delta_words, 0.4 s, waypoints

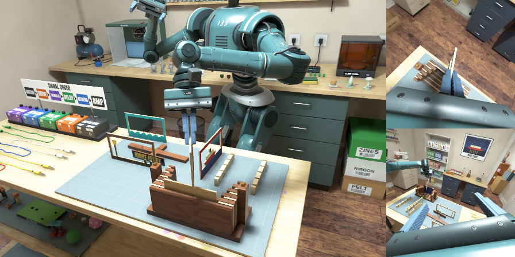R -197 100 1226, -13 23 -96, -91 -41 3, 110. L -26 328 582, 1 83 -56, -100 0 -1, 3. Base. Camera 1402, -3 46 89, 100 6 0

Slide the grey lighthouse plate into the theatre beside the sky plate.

R right 0 L right 5 away 2 ccw 30 close 3 B500500500
